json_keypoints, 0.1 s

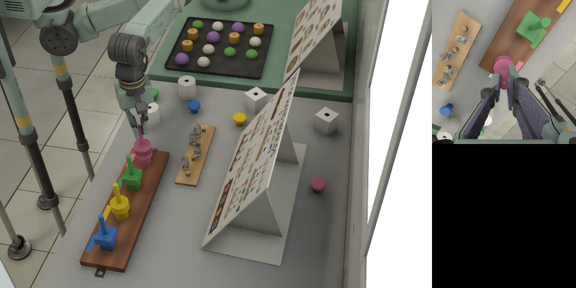R 555 -283 144, 0 0 -100, -84 -54 0, 9. Base. Camera 992 -1255 1081, -17 70 -69, 98 21 -2
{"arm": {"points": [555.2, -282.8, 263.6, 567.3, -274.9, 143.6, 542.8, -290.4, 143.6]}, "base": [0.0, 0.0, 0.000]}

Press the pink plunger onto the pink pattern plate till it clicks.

{"arm": {"points": [556.6, -282.8, 254.6, 564.9, -277.3, 134.6, 548.0, -288.0, 134.6]}}
